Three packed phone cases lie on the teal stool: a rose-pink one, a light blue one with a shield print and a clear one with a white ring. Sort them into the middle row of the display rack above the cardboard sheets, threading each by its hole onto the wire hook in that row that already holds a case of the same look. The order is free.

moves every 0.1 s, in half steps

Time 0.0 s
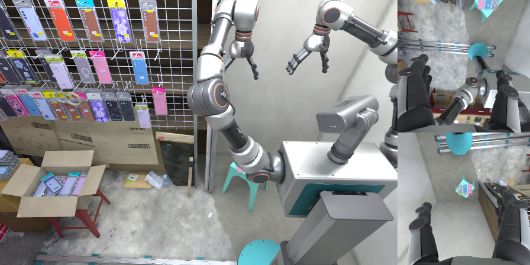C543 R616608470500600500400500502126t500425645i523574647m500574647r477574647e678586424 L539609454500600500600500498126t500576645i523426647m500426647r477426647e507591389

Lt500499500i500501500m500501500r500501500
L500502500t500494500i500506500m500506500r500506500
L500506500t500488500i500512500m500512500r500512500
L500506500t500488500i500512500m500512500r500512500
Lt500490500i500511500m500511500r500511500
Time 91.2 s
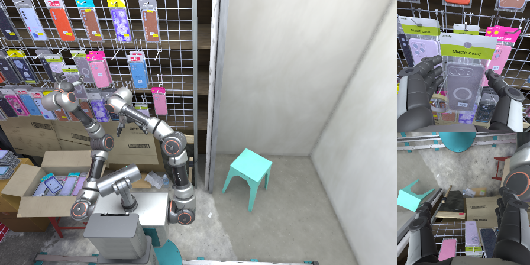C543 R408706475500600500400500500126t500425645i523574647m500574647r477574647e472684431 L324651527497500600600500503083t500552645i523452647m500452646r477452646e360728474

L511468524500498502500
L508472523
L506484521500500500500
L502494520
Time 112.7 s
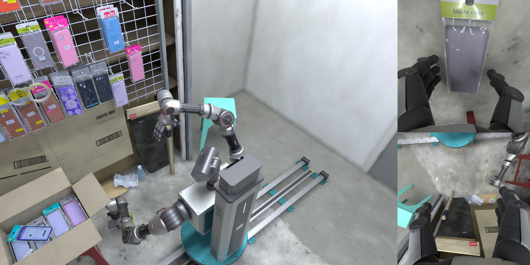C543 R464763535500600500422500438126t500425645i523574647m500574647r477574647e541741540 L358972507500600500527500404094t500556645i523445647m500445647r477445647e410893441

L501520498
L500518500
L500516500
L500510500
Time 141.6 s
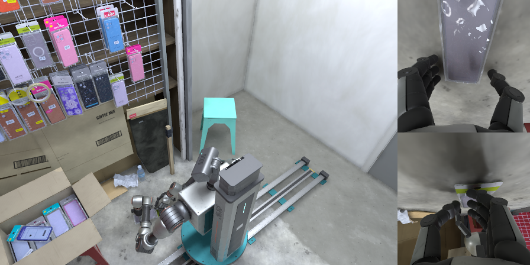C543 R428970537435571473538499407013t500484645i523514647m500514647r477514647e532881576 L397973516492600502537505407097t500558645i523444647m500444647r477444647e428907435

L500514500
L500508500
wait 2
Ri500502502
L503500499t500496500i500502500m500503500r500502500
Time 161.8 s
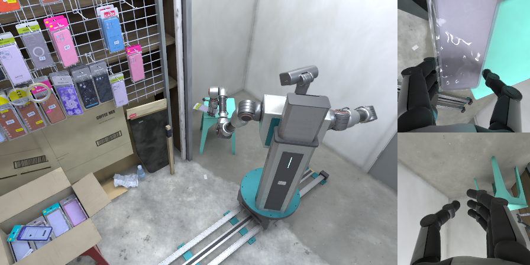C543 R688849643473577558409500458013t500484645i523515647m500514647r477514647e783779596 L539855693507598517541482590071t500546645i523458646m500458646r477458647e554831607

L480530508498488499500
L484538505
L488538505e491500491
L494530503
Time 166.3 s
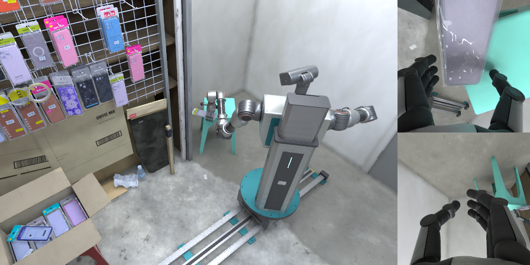C543 R688849643473577558409500458013t500484645i523515647m500514647r477514647e783779596 L536865693506599515535484592103t500561645i523441646m500441646r477441647e554832605

L496460503492500502500
L492458507491500504500t500498500i500501500m500501500
L474468511492500507500t500495500i500503500m500503500r500502500e478478529
L455480517492500507500t500498500i500502500m500502500e467472528
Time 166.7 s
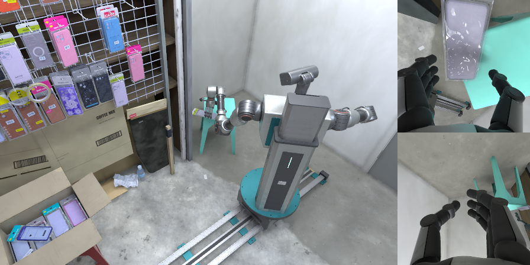C543 R688849643473577558409500458013t500484645i523515647m500514647r477514647e783779596 L532858695501600508536492593099t500559645i523442646m500442646r477442647e551828611

L443492522494500506500t500497500m500502500
L439498524496500507500t500501500
L437498525495500509500
L439498524495500509500t500501500
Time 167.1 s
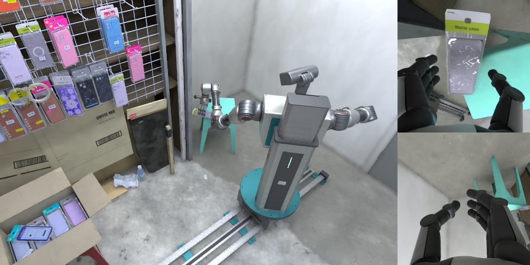C543 R688849643473577558409500458013t500484645i523515647m500514647r477514647e783779596 L518857700496600504536498593098t500559645i523442646m500443646r477443647e545821618

L451500519497500505500
L466500513498500504500
L483500507
hold
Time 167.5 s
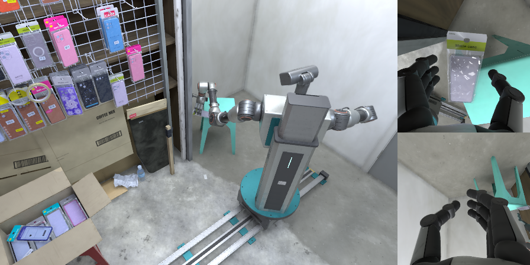C543 R688849643473577558409500458013t500484645i523515647m500514647r477514647e783779596 L512857703494600502536500593099t500559645i523442646m500443646r477443647e542816622

hold
hold
L499510502496500498500
L497518505491500495500
L497524505491500495500
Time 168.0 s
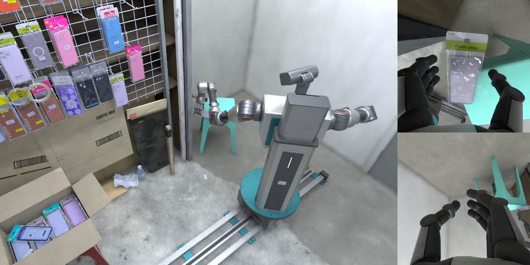C543 R688849643473577558409500458013t500484645i523515647m500514647r477514647e783779596 L512859703496600499536502593099t500559645i523442646m500443646r477443647e542814624

L498526504493500496500
L498524499
L500522500498500499500
L500522500
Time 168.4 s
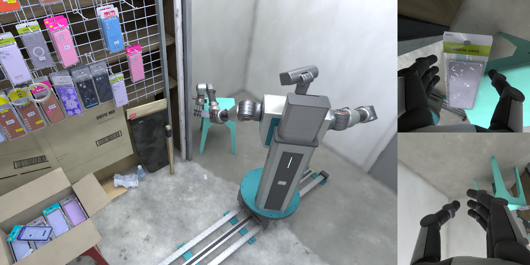C543 R688849643473577558409500458013t500484645i523515647m500514647r477514647e783779596 L511864703498600496536505593099t500559645i523442646m500443646r477443647e542813626

L500520500
L500512500
L500504500
hold
Lt500497500i500504500m500504500r500503500
Lt500495500i500506500m500506500r500505500
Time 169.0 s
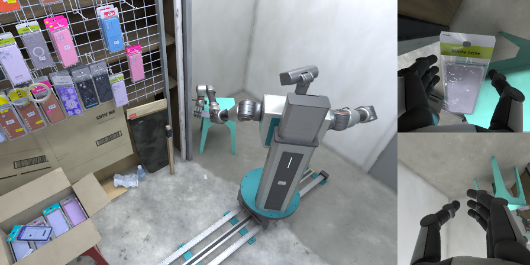C543 R688849643473577558409500458013t500484645i523515647m500514647r477514647e783779596 L511867703498600496536505593098t500559645i523443646m500444646r477443647e543813626

Lm500506500r500505500
Li500506500m500506500r500505500
Lt500498500i500506500m500506500r500505500
Lt500498500i500506500m500506500r500505500
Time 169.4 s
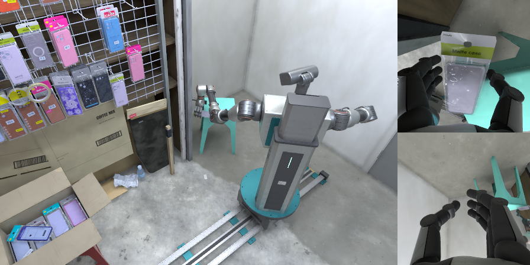C543 R688849643473577558409500458013t500484645i523515647m500514647r477514647e783779596 L511867703498600496536505593087t500555645i523450646m500451646r477449646e543813626

Lt500497500i500506500m500506500r500505500
Lt500501500i500506500m500501500r500505500
Li500500501r500505500
Lt500496500i500501500m500502500r500501500
Lt500489500i500503500m500505500r500502500
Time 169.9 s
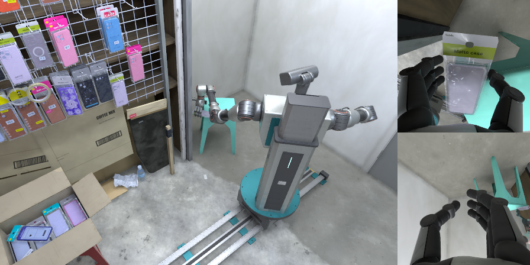C543 R688849643473577558409500458013t500484645i523515647m500514647r477514647e783779596 L511867703498600496536505593085t500556645i523453647m500453646r477453646e543813626

Lt500483500i500507500m500508500r500504500
Lt500483500i500508500m500508500r500507500
Lt500483500i500510500m500510500r500509500
hold
Lt500486500i500508500m500508500r500508500
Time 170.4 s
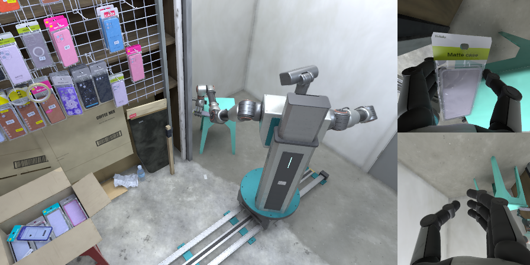C543 R688849643473577558409500458013t500484645i523515647m500514647r477514647e783779596 L511867703498600496536505593069t500546645i523459647m500459646r477458646e543813626

Lt500487499i500507500m500507500r500507500
L500496500m500507500e493498496
L502478501t500486499i500507500m500507500r500507500
L505454498502500501500
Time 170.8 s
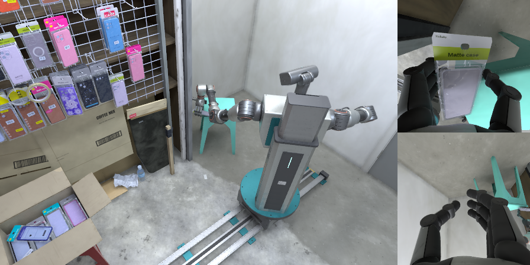C543 R688849643473577558409500458013t500484645i523515647m500514647r477514647e783779596 L511865703498600495536505593068t500546645i523461647m500461646r477460646e542813626

L519430499505504503500
L533412497509508505500
L538402497513510509500e503516486
L537398499516514513500e499512488
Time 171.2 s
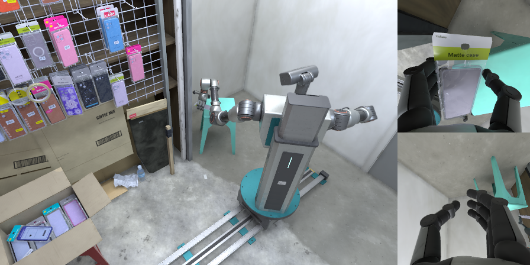C543 R688849643473577558409500458013t500484645i523515647m500514647r477514647e783779596 L517847703493600503541500591067t500546645i523461647m500461646r477460646e542816623

L535396503518518517500e485500490
L534396504519520519500e446480483
L534396504520520522500e421462483
L534398504521520520500e426454490
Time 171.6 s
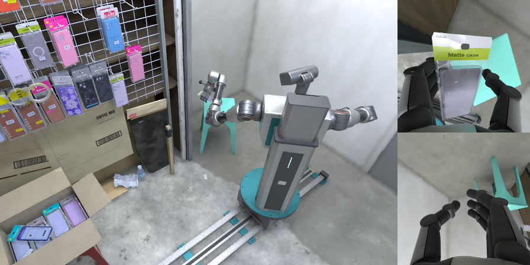C543 R688849643473577558409500458013t500484645i523515647m500514647r477514647e783779596 L524824704479596520553494584067t500546645i523461647m500461646r477460646e533812620

L534398504519522519500e439450499
L534398504519522519500e449446507
L533398506521520520500e458444511
L533396506521520520500e465444515
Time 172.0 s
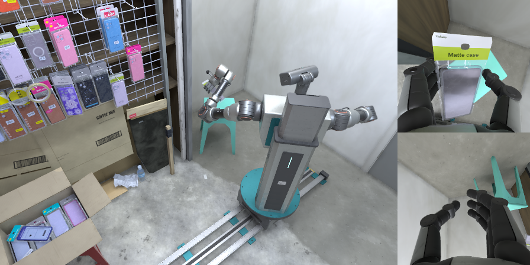C543 R688849643473577558409500458013t500484645i523515647m500514647r477514647e783779596 L532801705468587538567492574067t500546645i523461647m500461646r477460646e521801621

L534396504519520519500e469446515
L532398503520520517500e476446519
L533398502520520517500e481446519
L533398502520520517500e487446520
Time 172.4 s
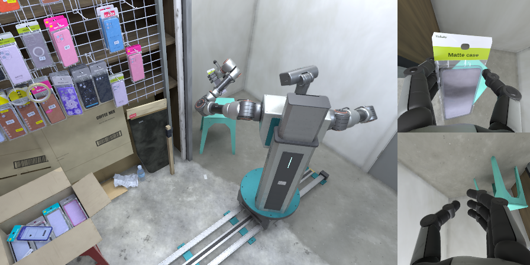C543 R688849643473577558409500458013t500484645i523515647m500514647r477514647e783779596 L539778706463574556578492561067t500546645i523461647m500461646r477460646e516789625

L534398500519518515500e491446522
L533400497519518515500e495448522
L533400497519518515500e498452521
L534400495518516512500e501452523
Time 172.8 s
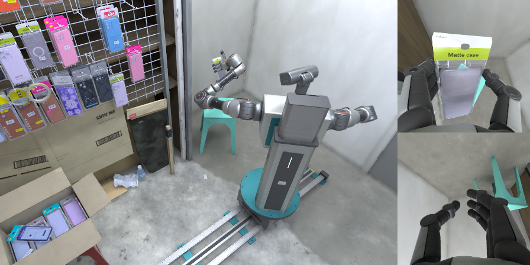C543 R688849643473577558409500458013t500484645i523515647m500514647r477514647e783778596 L547755706464560571587494549067t500546645i523461647m500461646r477460646e515777630

L535400494519516510500e508448527
L537400495519516510500e511452526
L535400494518516509500e514454525
L536400492518514509500e519454528
